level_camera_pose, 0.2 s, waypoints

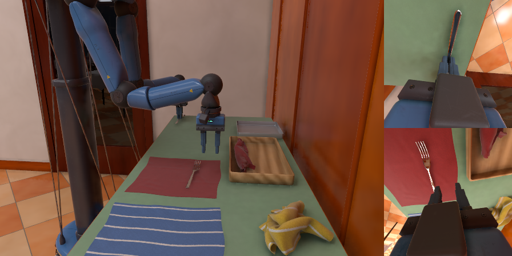R 61 354 912, 0 100 0, 99 0 -13, 36. L -81 438 1697, 0 100 0, -98 0 22, 6. Base. Camera 468, 0 29 96, 100 1 0
R515588478500600500599500487036 L480610674500600500402500522006 B500500500

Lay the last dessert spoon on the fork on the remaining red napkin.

L480605673500600500402500522004
